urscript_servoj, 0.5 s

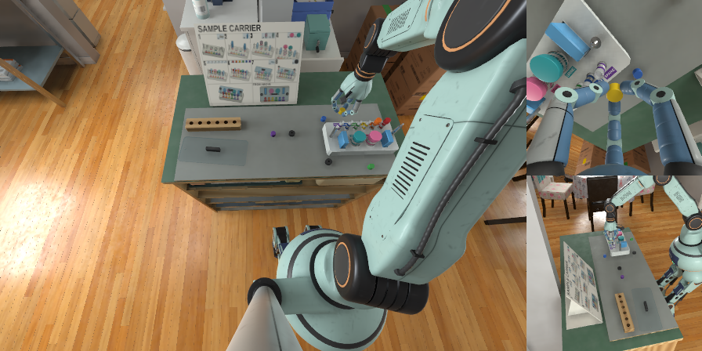R joints 13 27 95 2 51 -31, 494 -119 956, 0 0 -100, 96 28 0, 18, tips 0 -16 147, 15 9 146, -15 9 146. Torso joints 270. Base. Camera 29 207 1493, 36 -2 -93, -4 -100 0
servoj([0.2322, 0.4716, 1.6546, 0.0434, 0.8817, -0.5434])
rq_move(223)
set_thumb([0.000, -0.016, 0.147])
set_index([0.015, 0.009, 0.146])
set_middle([-0.015, 0.009, 0.146])
set_torso([0.270])
set_base([0.000, 0.000, 0.0000])

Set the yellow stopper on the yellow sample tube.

servoj([0.4293, 0.5060, 1.6058, 0.0669, 0.9015, -0.5907])
rq_move(249)
set_thumb([0.000, -0.010, 0.144])
set_index([0.008, 0.005, 0.143])
set_middle([-0.006, 0.003, 0.143])
